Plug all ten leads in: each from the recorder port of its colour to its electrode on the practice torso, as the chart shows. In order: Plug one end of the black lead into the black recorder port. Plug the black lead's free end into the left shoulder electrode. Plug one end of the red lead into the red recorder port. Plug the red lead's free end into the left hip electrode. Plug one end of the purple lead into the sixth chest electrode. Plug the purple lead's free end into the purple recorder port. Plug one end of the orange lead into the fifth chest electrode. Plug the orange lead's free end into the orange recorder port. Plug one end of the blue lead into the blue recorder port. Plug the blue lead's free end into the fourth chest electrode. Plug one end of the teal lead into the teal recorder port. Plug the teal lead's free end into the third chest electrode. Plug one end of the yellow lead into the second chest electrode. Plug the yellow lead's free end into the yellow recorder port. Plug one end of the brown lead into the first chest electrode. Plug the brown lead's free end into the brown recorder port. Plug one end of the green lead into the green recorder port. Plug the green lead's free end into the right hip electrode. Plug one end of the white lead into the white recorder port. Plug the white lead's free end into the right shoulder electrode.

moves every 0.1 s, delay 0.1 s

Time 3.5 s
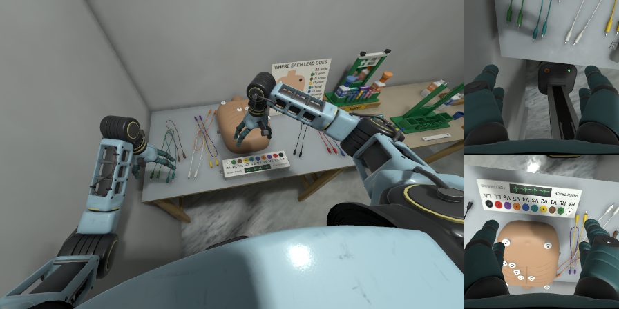C558 R521627349500600500404500472112t519434631i519566631m481566631r481434631e585578306 L427636318500600500596500528112t519566631i519434631m481434631r481566631e420607246 E483558

R500499499 L500499499
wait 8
R500500497 Lt500499500i500501500m500501500r500499500
R503501490 Lt500488500i500512500m500512500r500488500
R507503480
R514508466499500501500 Lt500489500i500511500m500511500r500489500
R521512454498500502500 Lt500489500i500511500m500511500r500489500
R530518444495500503500 Lt500489498i500511500m500511500r500489500
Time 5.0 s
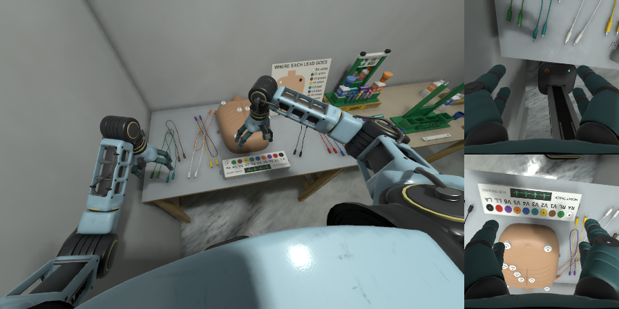C558 R523628344500600500404500472112t519434631i519566631m481566631r481434631e588578303 L427636318500600500596500528093t519554631i519445631m481445631r481555631e420607246 E483558

R537523440493499505500 Lt500489494i500511496m500511496r500489496
R543528440491499506500 Lt500487486i500511490m500511490r500489490
R547533442489499508500 L500500499t500484483i500515484m500515484r500485484
R550536445488499508500 Lt500487486i500515484m500515484r500485484
R552539448488499508500 Lt500491490i500512487m500512487r500488487
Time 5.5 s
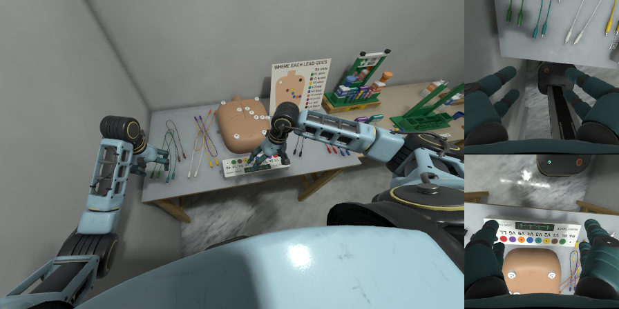C558 R536637323493599492405491471112t519434631i519566631m481566631r481434631e606574290 L427636318500600500596500528056t519534619i519462624m481462624r481538624e420607247 E483558

R552542451489499508500 Lt500492495i500508491m500508491r500492491
R552544454490499507500 Lt500491497i500508494m500508494r500492494
R551547456492499506500 Lt500497499i500508497m500508497r500492497
R551548457494499504500 Lt500499500i500500499m500500499r500500499
R549551457 Lt500494497i500505496m500505496r500495496
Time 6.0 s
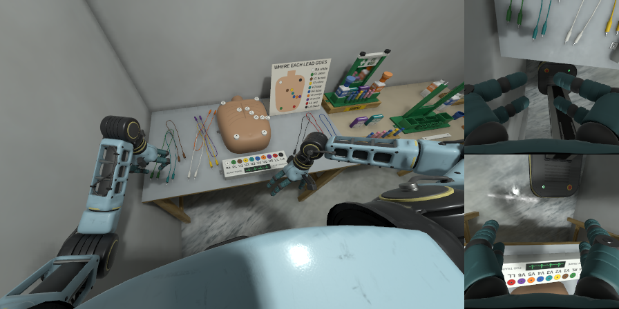C558 R555653304483596478407477472112t519434631i519566631m481566631r481434631e618561278 L427636318500600500596500528027t519520609i519477609m481477609r481523609e420607247 E483558

R546552456 Lt500497500i500503500m500503500r500497500
R543554455501499498500 Lt500496498i500508497m500508497r500492497
R539555453503499496500 Lt500501501i500502501m500502501r500498501
R535557452505498495500 Lt500497499i500503499m500503499r500497499
R531557450506498494500 Lt500501502i500499502m500499502r500501502
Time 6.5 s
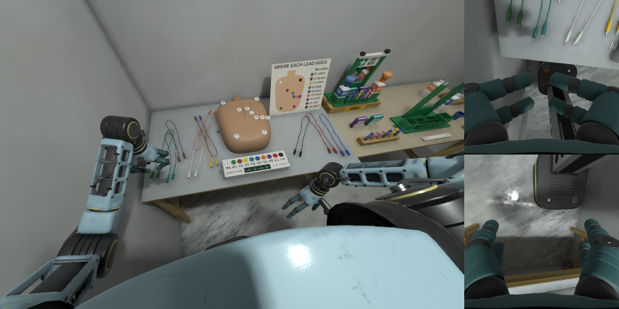C558 R573674288482595476407475472112t519434631i519566631m481566631r481434631e619560274 L427636318500600500596500528018t519517608i519483607m481483607r481517607e420607247 E483558

R525558447507499493500 Lt500501501
R520557445508499492500
R513557443509499492500
R507555442509499493500
R503550445508499493500e487545459
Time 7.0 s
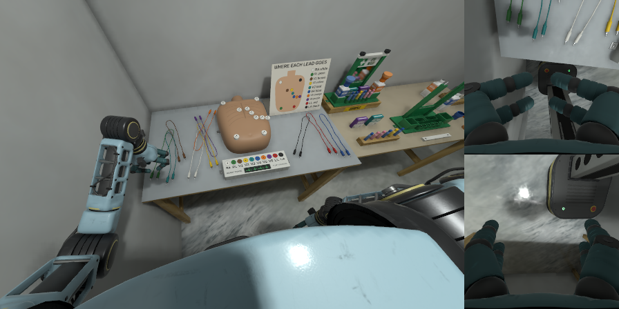C558 R583697269491598484406486469112t519434631i519566631m481566631r481434631e617573269 L427636319500600500596500528019t519518609i519482609m481482609r481518609e420607247 E483558

R498544450507499495500e486542447
R495538456506500495500e483537429
R495533461505500496500e476532414
R497530462504501496500e463528401
R500529461503501495500e447526399
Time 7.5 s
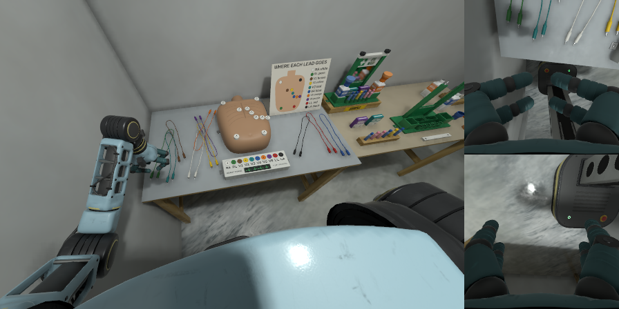C558 R582715251496600492406493466112t519434631i519566631m481566631r481434631e611589249 L427636319500600500596500528019t519518609i519482609m481482609r481518609e420607247 E483558

R501529458e431524405
R499529454501501495500e421523422
R495528452501501496500e423520444
R491526453e434517466
R489521461e451514483
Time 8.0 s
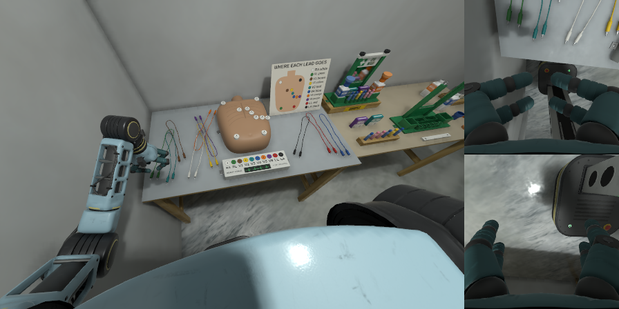C558 R580727237499600495406498466112t519434631i519566631m481566631r481434631e589599218 L427636319500600500596500528019t519518609i519482609m481482609r481518609e420607248 E483558

R490516472e466511494
R493510484
hold
hold
R499501499
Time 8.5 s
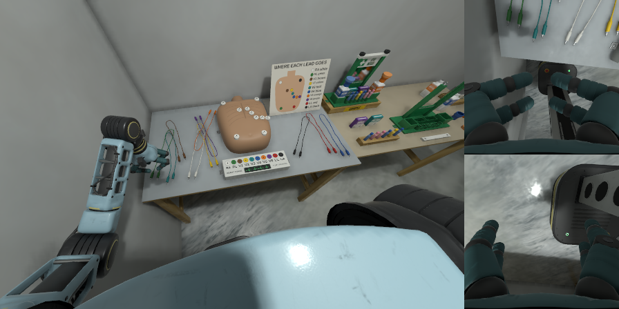C558 R577733226501600496406499466112t519434631i519566631m481566631r481434631e576603214 L427636319500600500596500528019t519518609i519482609m481482609r481518609e420607248 E483558

hold
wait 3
L500499499
hold
L500499498
hold
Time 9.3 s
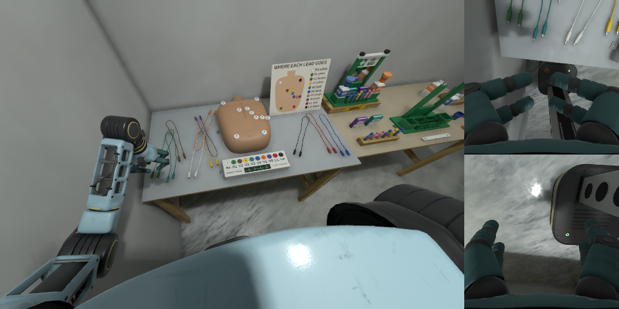C558 R577733226501600496406500466112t519434631i519566631m481566631r481434631e575603214 L427636319500600500596500528019t519518609i519482609m481482609r481518609e420607247 E483558

hold
hold
hold
B501498499
B503493495
B507485488
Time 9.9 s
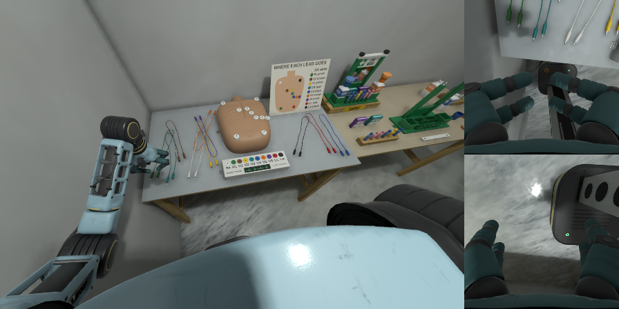C558 R577733226501600496406500466112t519434631i519566631m481566631r481434631e575603214 L427636319500600500596500528019t519518609i519482609m481482609r481518609e420607247 E483558

B511477481
B514469476
B517461471
B520454465
B522448460
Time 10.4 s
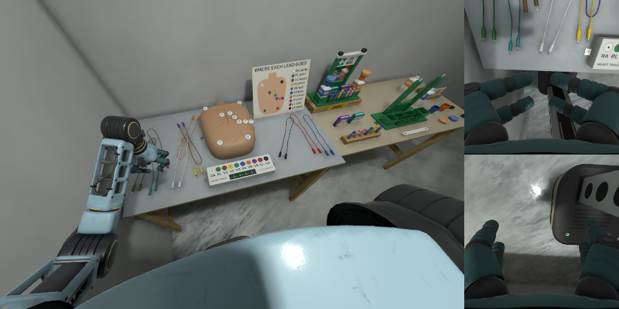C558 R578733226501600496406500466112t519434631i519566631m481566631r481434631e574603213 L428636319500600500596500528019t519518609i519482609m481482609r481518609e419607245 E483558

B524444457
B526439454
B527436451
B528434449
B528433449
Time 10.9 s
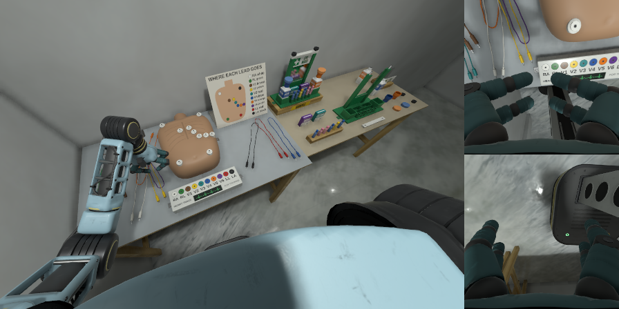C558 R577733226501600495406500466112t519434631i519566631m481566631r481434631e573603212 L427636318500600500596500528019t519518609i519482609m481482609r481518609e417607243 E483558

L501499499 B528433449
B528434449
B527436451
B526439454
B524443457
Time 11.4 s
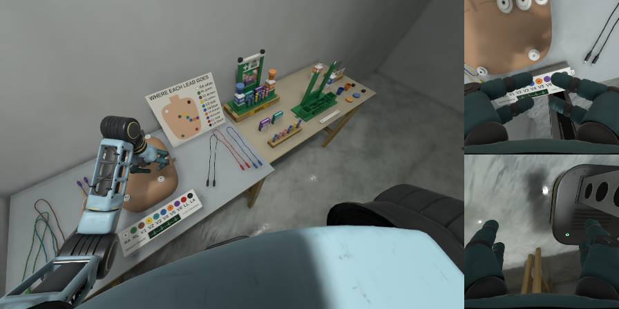C558 R577733226501600495406500466112t519434631i519566631m481566631r481434631e573603212 L427636318500600500596500528019t519518609i519482609m481482609r481518609e417607243 E483558

B522449460
B520455465
B517461470
B514468476
B510476482
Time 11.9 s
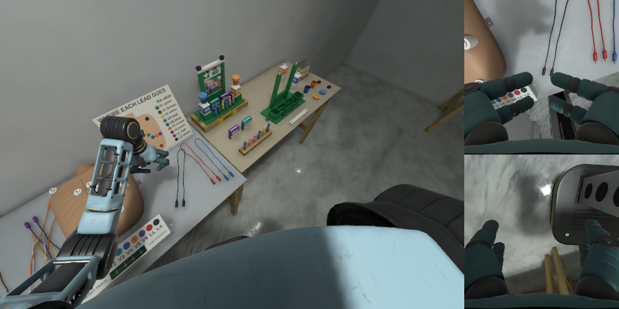C558 R577733225501600495406499466112t519434631i519566631m481566631r481434631e573603212 L427636318500600500596500528019t519518609i519482609m481482609r481518609e418607244 E483558

B507485488
B503493494
hold
hold
hold
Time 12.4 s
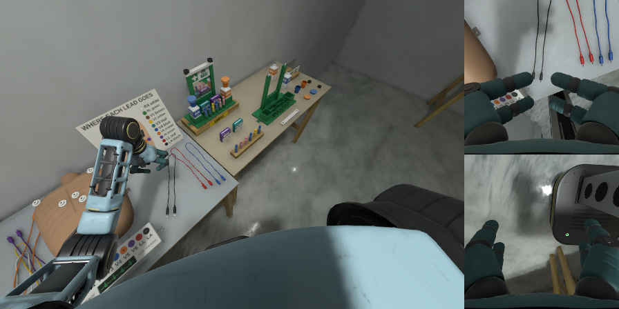C558 R577733226501600496406500466112t519434631i519566631m481566631r481434631e575603213 L427636318500600500596500528019t519518609i519482609m481482609r481518609e420607247 E483558

hold
hold
R500501500 L501501500
R500506499e500506500 L500506499e500506500
R500514499e500514500 L499514499e500514500
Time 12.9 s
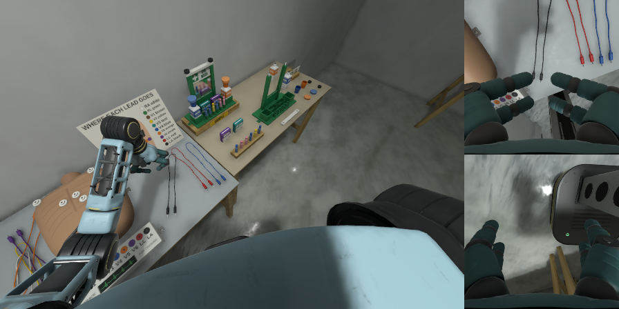C558 R577733226501600496406500466112t519434631i519566631m481566631r481434631e575603214 L427636319500600500596500528019t519518609i519482609m481482609r481518609e420607247 E483558

R500523499e500523501 L499523499e500523500
R500531500e499531505 L500531499e500528499
R500534500e499533505 L500533499e500530499
R500533500e499533504 L500533499e500530499
R500532499e499532503 L500531499e500530499
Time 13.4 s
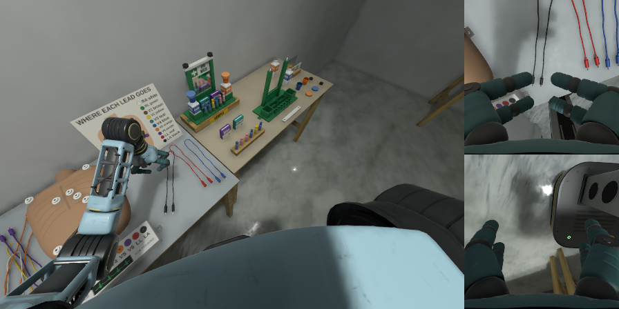C558 R577734226501600496406500466112t519434631i519566631m481566631r481434631e575603215 L427637319500600500596500528019t519518609i519482609m481482609r481518609e420606247 E483558

R500529500e500529500 L500529499e500529500
R500529499e500529500 L500529499e500529500
R500528499e500528499 L500527500e500529501
R500527499e500527497 L500526500e500529501
R500522500e502523493 L500521500e500528502
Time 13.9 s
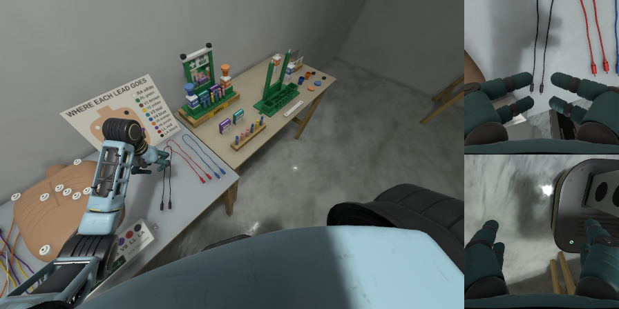C558 R577735226501600496406500466112t519434631i519566631m481566631r481434631e575603216 L427638319500600500596500528019t519518609i519482609m481482609r481518609e420606247 E483558

R500514500e502516493 L500514499e500520502
Le500511501
hold
hold
hold
E506500
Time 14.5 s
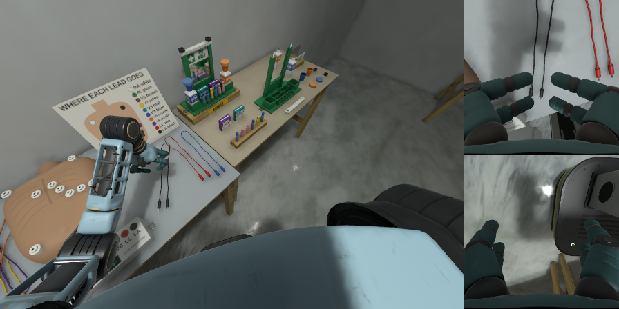C558 R577733226501600496406500466112t519434631i519566631m481566631r481434631e575603214 L427636319500600500596500528019t519518609i519482609m481482609r481518609e420607247 E483558

E526502
E558505
E593507
E621509
E638510
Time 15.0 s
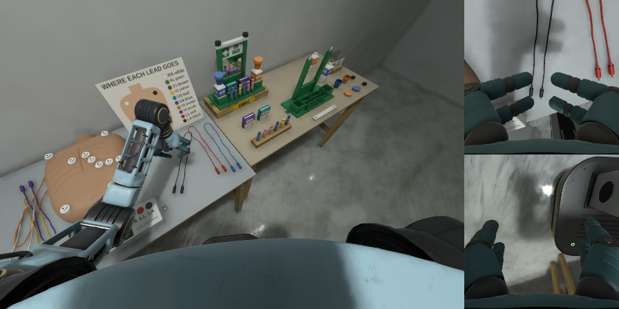C559 R574733207500600495400500491112t519434631i519566631m481566631r481434631e569603196 L451636334500600500600500504019t519518609i519482609m481482609r481518609e427607267 E498559

E640511
E627510
E601508
E565505
hold
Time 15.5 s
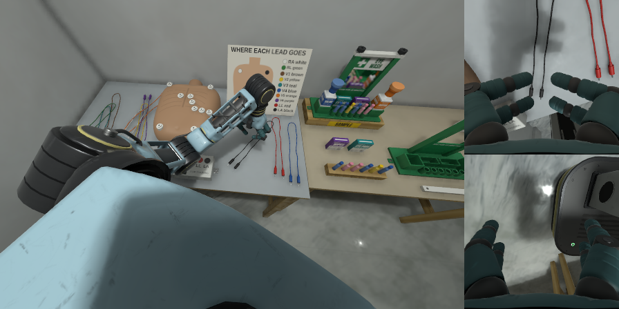C562 R544732168497600496416500554112t519434631i519566631m481566631r481434631e534602162 L525635343500600500581500442019t519518609i519482609m481482609r481518609e465606305 E536562

hold
hold
hold
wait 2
L499499499499501501500t500502500i500498500m500498500r500502500e497497506
L497499497498502502500e493493513
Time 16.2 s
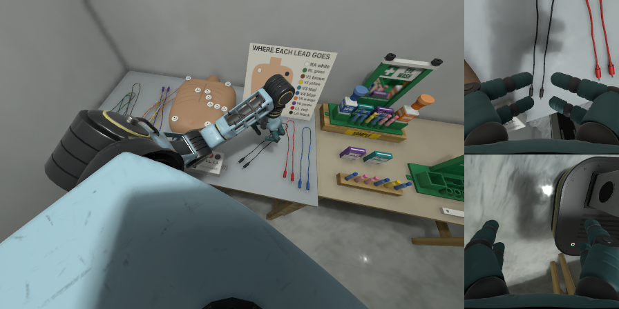C563 R539732165497600497420500560112t519434631i519566631m481566631r481434631e528602160 L534634341500600500577500436020t519518609i519482609m481482609r481518609e471605308 E540562

L492499495495507505500e485485526
L485500491492511507500e480479533
L475501486490512509500e473477534
L466503482491511509500e466478529
L462512479496508503500e452483519
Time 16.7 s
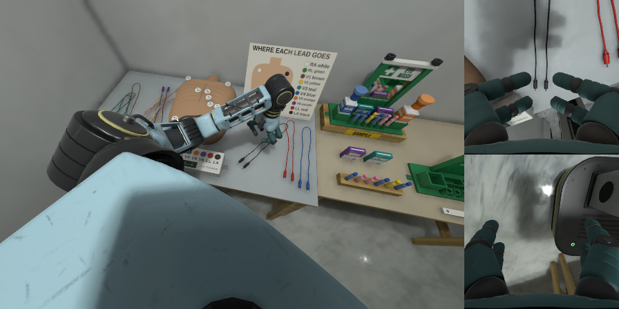C563 R539732165497600497420500560112t519434631i519566631m481566631r481434631e528602160 L529635338492599493569501428023t519520609i519480609m481480609r481520609e465600316 E540562

L462523478502505496500e441490506
L466537479506502491500e438497494
L472546482508501489500
L480548487507500491500
L489544492
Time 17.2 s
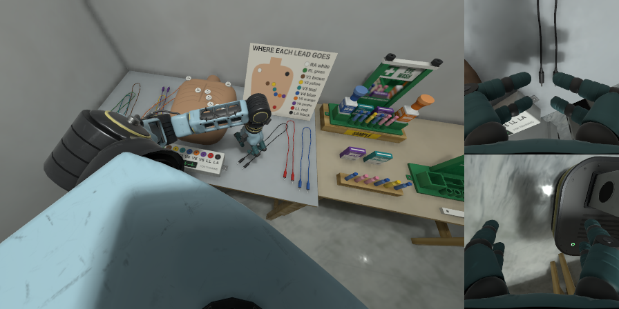C563 R540732165497600497420500560112t519434631i519566631m481566631r481434631e529602160 L517646331497600499565501424023t519520609i519480609m481480609r481520609e446597319 E540562

L495533496502500497500
L498522498
hold
hold
hold
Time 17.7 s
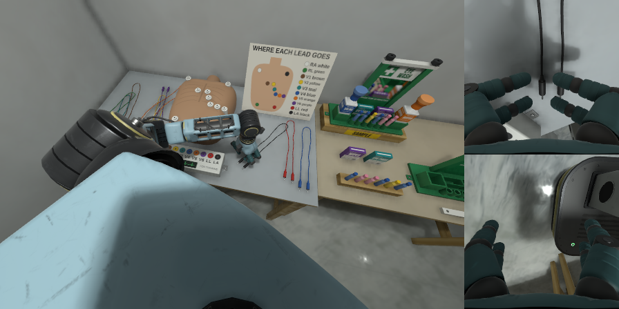C563 R539732165497600497420500560112t519434631i519566631m481566631r481434631e528602160 L515657330501600501565500424023t519520609i519480609m481480609r481520609e440598315 E540562

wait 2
L500504501500499499500t500501500i500499500m500499500r500501500
L500510502500498499500
L499517503500497499500
L500522503500497500500
L500520501
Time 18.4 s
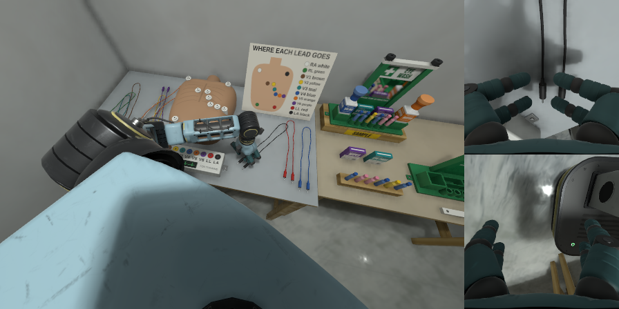C563 R539732165497600497420500560112t519434631i519566631m481566631r481434631e528602160 L515659331502600501566500425025t519521609i519480609m481480609r481520609e440599315 E540562

L501515499
L502510497
L502508497
L502507498
L501508499
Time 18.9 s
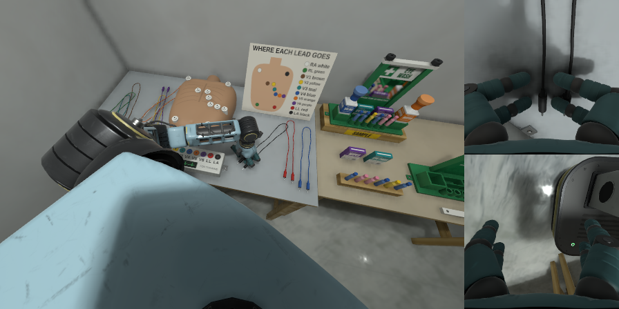C563 R539732165497600497420500560112t519434631i519566631m481566631r481434631e528602160 L515665331501600501568500426025t519521609i519479609m481479609r481520609e441601313 E540562

hold
L500506499t500495500i500505500m500505500r500497503
Li500505500r500497503
Lt500495500r500497502
Lt500495500i500505500m500504501r500497502
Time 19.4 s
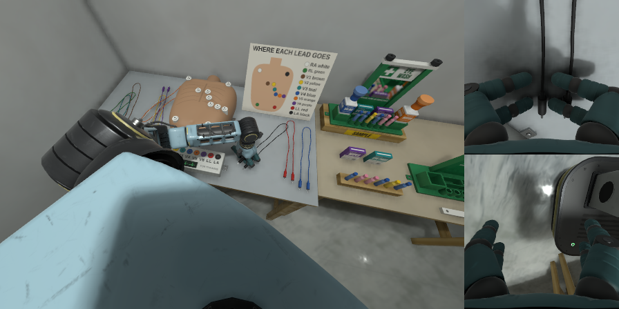C563 R540732165497600497420500560112t519434631i519566631m481566631r481434631e529602160 L516666331502600501568499426019t519517609i519483609m481483608r481515607e442601313 E540562

Lt500495500i500505500m500504501r500497502
Lt500495500m500504501
Lt500495500i500505500m500499501r500502502
Lt500495500i500504500
Lt500495500i500504500
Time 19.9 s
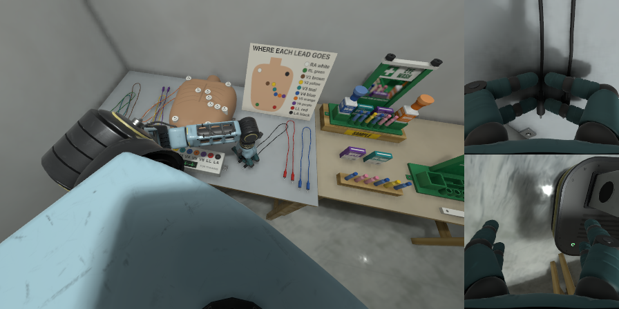C563 R540732165497600497420500560112t519434631i519566631m481566631r481434631e529602160 L516666331502600500568499426005t519510609i519489609m481487608r481511607e442601313 E540562

Lt500495501i500504501
Lt500496501i500504501r500501502
Lt500496501i500504501
Lt500498498i500503498m500502499r500498499
Lt500494495i500509493m500509495r500491495
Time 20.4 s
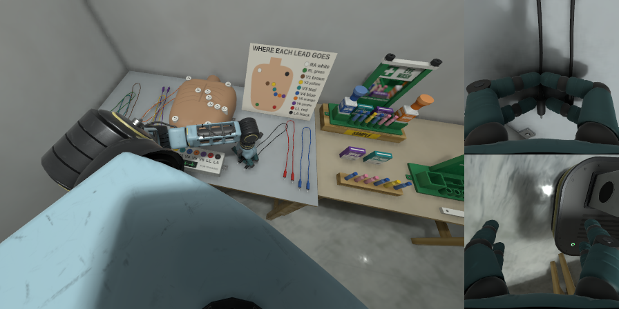C563 R540732165497600497420500560112t519434631i519566631m481566631r481434631e528602160 L516666331502600501568500426000t519505610i519492609m481486608r481513608e441601313 E540562

Lt500491492i500514488m500514490r500486490
Lt500490492i500515488m500514490r500486490
hold
hold
hold
hold
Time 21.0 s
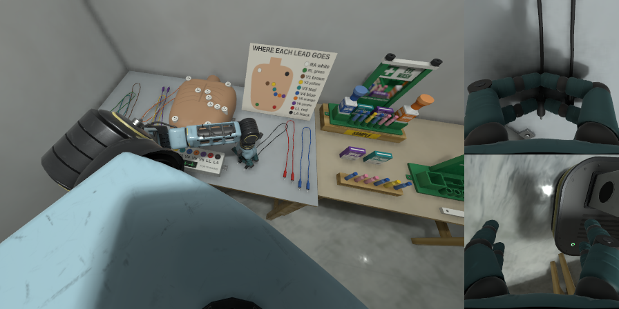C563 R539732165497600497420500560112t519434631i519566631m481566631r481434631e528602160 L516667330502600501568500426000t519504608i519493607m481488606r481510607e441601313 E540562

L499495501
L499485500
L498467500
L497449499500502500500e492487513
L495434497500506500500
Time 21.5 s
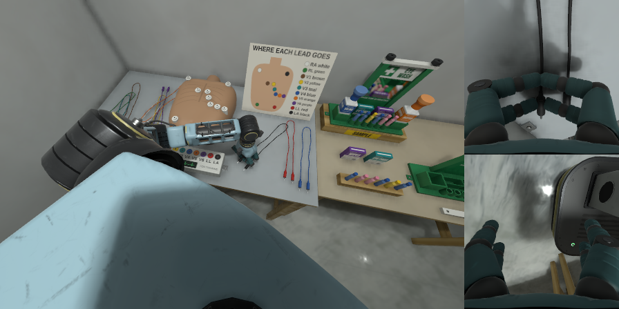C563 R539731165497600496420500560112t519434631i519566631m481566631r481434631e528602160 L515661330502600501568500426000t519504608i519493608m481489607r481510607e441600313 E540562

L494424496500511500500
L492419496500518500500
L491417495500526501500e494466529
L490421495500534501500e495459532
L489426495500540501500e496459530
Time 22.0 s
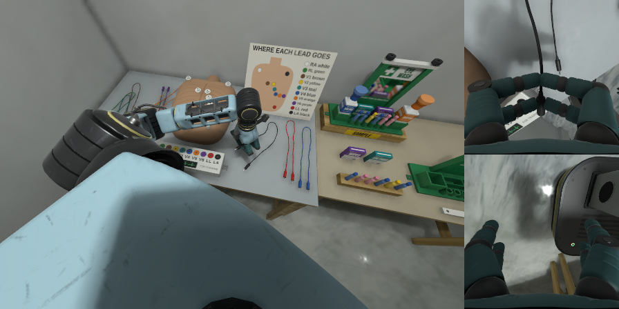C563 R539732165497600497420500560112t519434631i519566631m481566631r481434631e528602160 L513632329503600502552500414000t519504608i519493608m481489607r481510607e437592320 E540562

L490435496500543500500
L490443496500545498500
L491452496499545496500
L492459496499545493500
L492464497497545489500
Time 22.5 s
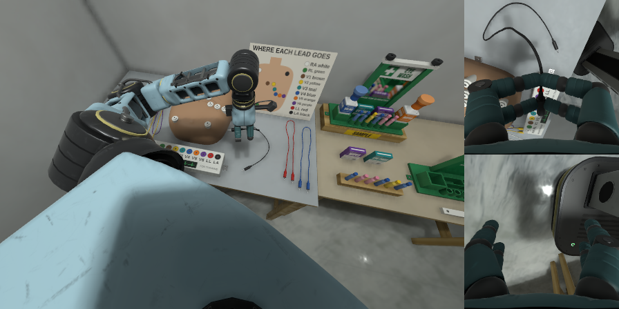C563 R539731165497600496420500560112t519434631i519566631m481566631r481434631e528602160 L510609327506600500498500400000t519504608i519493608m481489607r481510607e435579329 E540562

L493468498495544486500
L493473499492542482500
L494479499489539480500
L494485500485534476500
L495491503480528473500e467485482
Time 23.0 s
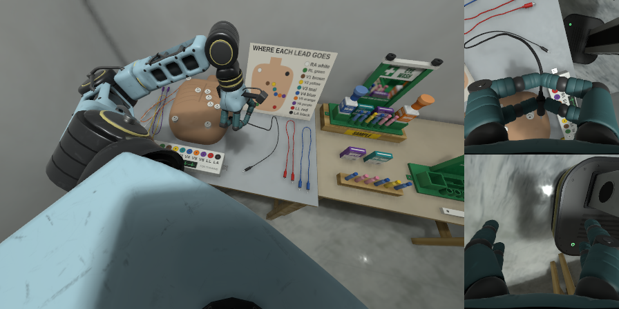C563 R540731165497600497420500560112t519434631i519566631m481566631r481434631e528602160 L507598326523596483444499417000t519504608i519493608m481489607r481510607e424570328 E540562

L495498506477516470500e468495476
L496504509475504469500
L494510512475491469500
L492514513477481470500
L489518513480473472500
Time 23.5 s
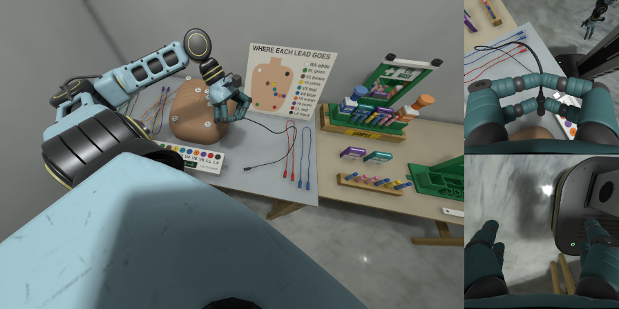C563 R540731165497600497420500560112t519434631i519566631m481566631r481434631e528602160 L506598328553570453433500426000t519504608i519493608m481489607r481510607e413571319 E540562

L488521511483468473500
L487524509486465474500
L486526506489464475500
L485529503492463476500
L484531499495462477500
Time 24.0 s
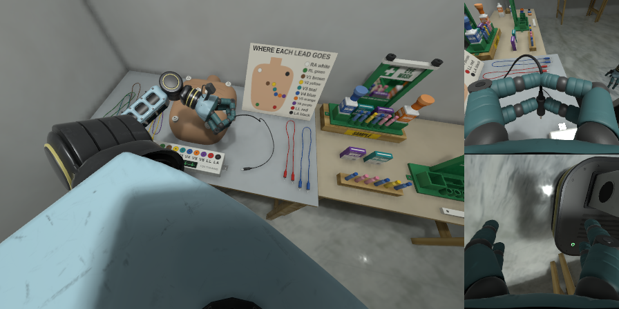C563 R540731165497600497420500560112t519434631i519566631m481566631r481434631e529602160 L503605333590535472470501405000t519504608i519493608m481489607r481510607e409592290 E540562

L483535493498462478500
L480540488500463480500
L477548483501467485500
L475555481501472491500
L478556484501481496500
